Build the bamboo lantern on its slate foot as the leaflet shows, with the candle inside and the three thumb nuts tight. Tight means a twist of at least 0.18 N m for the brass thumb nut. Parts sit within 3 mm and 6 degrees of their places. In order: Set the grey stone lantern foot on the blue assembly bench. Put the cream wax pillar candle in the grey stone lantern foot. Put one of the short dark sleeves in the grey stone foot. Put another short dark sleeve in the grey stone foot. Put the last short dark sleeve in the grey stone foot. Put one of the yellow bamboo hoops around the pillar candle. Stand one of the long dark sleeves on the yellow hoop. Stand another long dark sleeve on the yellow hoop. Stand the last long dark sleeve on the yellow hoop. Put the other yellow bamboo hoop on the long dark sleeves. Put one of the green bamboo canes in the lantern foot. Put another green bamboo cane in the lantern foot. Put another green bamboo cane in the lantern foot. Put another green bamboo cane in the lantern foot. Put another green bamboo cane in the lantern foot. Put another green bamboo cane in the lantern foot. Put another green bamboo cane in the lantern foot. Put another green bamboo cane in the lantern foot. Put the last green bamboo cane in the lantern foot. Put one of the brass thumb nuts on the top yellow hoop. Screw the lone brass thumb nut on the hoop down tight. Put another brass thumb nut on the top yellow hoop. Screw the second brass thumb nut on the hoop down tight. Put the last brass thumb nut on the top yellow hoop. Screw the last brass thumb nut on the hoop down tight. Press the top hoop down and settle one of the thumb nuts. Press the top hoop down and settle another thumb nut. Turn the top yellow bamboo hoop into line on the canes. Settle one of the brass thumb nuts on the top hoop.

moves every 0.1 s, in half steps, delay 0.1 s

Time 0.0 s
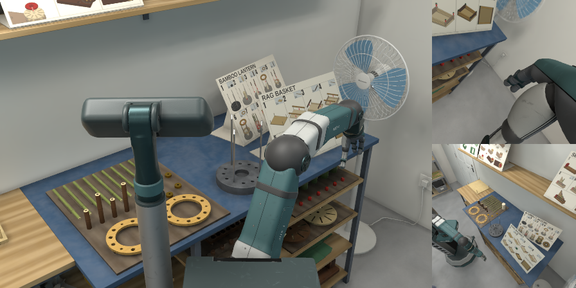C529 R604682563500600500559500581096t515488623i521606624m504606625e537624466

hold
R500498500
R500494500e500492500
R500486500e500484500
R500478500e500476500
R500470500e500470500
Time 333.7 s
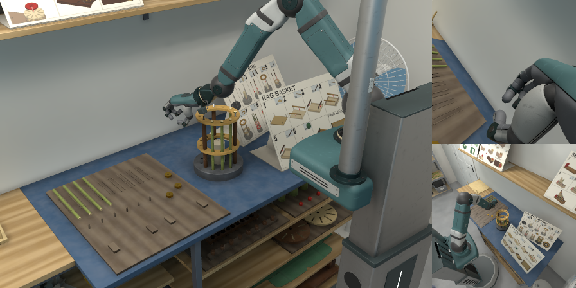C529 R459667597470594516414466538007t518531607i518563608m506544574e549557558

R446520460524472493500
R446522460524474493500
R446522460524474493500
R444520461524474495500
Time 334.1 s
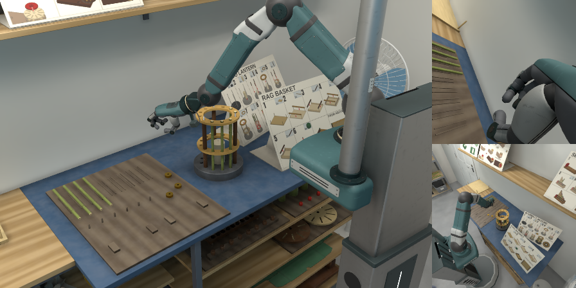C529 R447671590471592527407466514007t518531607i518563608m506544574e542563556

R446520460526474495500
R446522460526474495500
R446522460526474495500t500501500
R446522460526474497500
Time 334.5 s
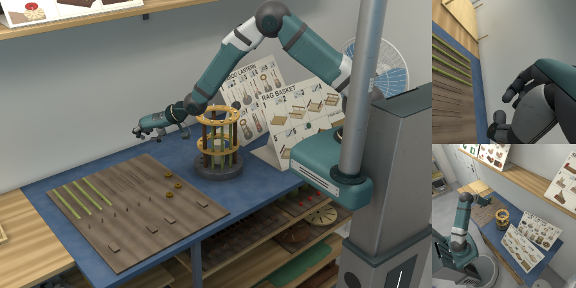C529 R436676582469587538405471489007t518531607i518563608m506544574e534569553

R446522459526474497500
R446524459526474497500
R446524459526474497500i500499500
R444522461528476497500
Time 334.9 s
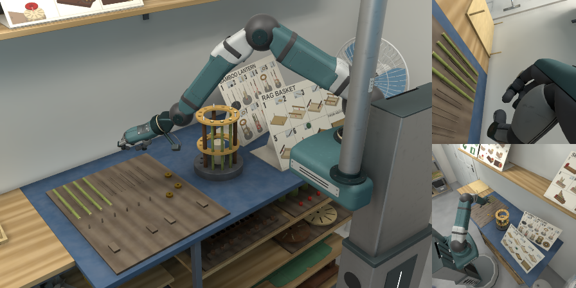C529 R424680574463580548408478466006t518532607i518563608m506544574e527578550

R444524461528476499500
R446530459528476499500
R446544459528476499500
R448566460526478499500
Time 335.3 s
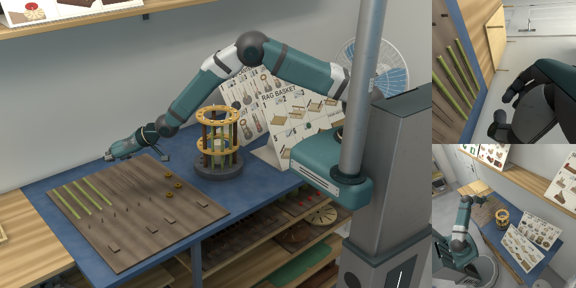C529 R412685567456570556416489447006t518532607i518562608m506544574e521588546

R456580468522482499500
R471584477514488501500
R487574487508494502500
R498556494
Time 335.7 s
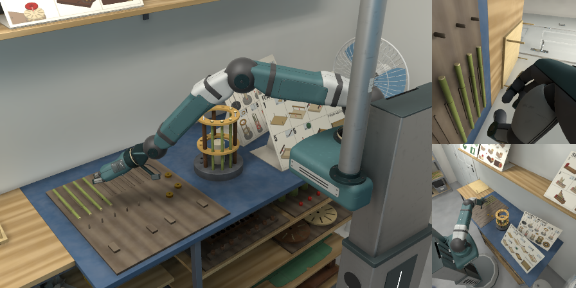C529 R402701561449561560424499435006t518532607i518562608m506544574e515606543

R500534496
R500514498500500500500
hold
hold
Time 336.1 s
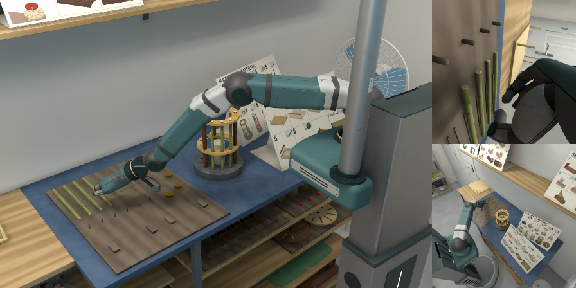C529 R402709560448560560425500434006t518532607i518562608m506544574e514614543

R500514500498500498500
R500532500496502498500
R502542500496502498500
R502542500498502498500
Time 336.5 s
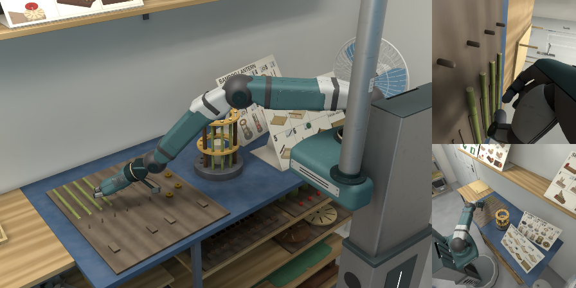C529 R402712560449562560424500435006t518532607i518562608m506544574e513617543

R502536500
R502528500
R502518500
R502514500
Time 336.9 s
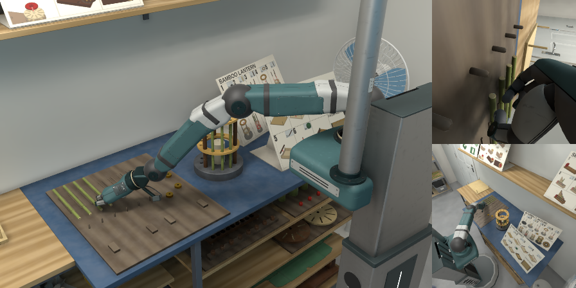C529 R402720560450563559424500435006t518532607i518562608m506544574e513624543

R500506500
hold
Rt500504500i501495500
hold
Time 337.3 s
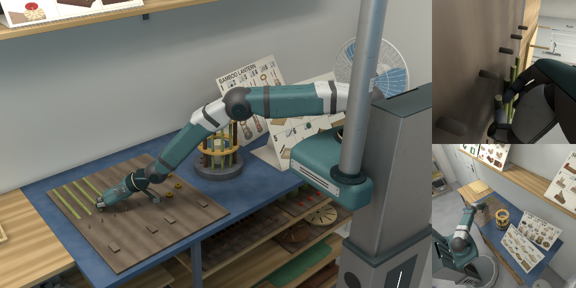C529 R402721560449563559424500435006t518532607i518562608m506544574e513625543

Ri501495500
Rt499502500i500495500
Rt499502500i500495500
Rt500497500i501495500
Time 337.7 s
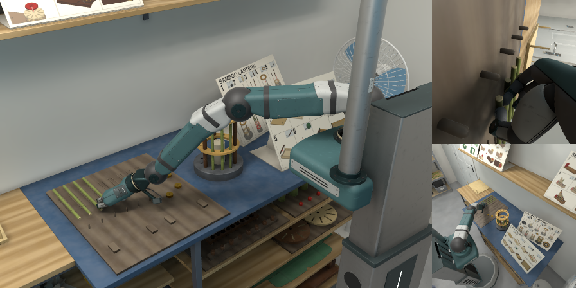C529 R402722560450563559424500435000t518536607i519556608m506544574e513626543

Rt501503497i501496497m500500499
Rt502509494i502492494m500500497
Rt502516491i502488491
Rm500500497
